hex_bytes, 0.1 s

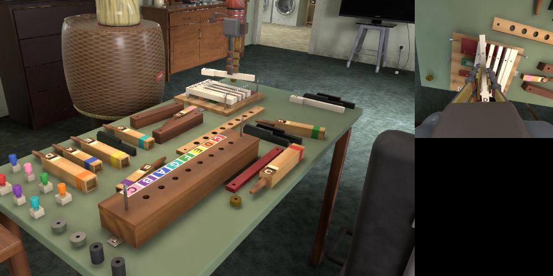R 97 343 1267, 0 100 -1, -37 -1 -93, 12. Base. Camera 468, 1 44 90, 100 -3 0

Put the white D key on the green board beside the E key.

7D673685680280A8E1F28800800800
